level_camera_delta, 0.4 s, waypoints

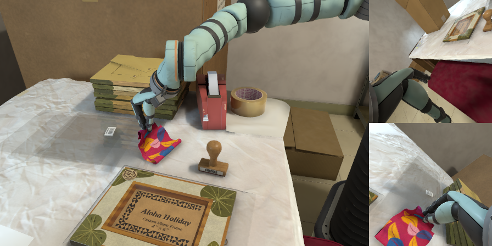R -96 365 571, 0 100 0, -83 0 56, 0, tips 11 34 106, 19 42 105, 4 42 106. L 395 292 369, 0 100 0, 61 0 80, 81, tips 13 10 103, 18 -89 104, 3 -89 105. Camera 418, -1 53 85, 100 2 0

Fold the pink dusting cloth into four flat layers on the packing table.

R514423495500499500501t503515495i498490496m500495498 L501500500
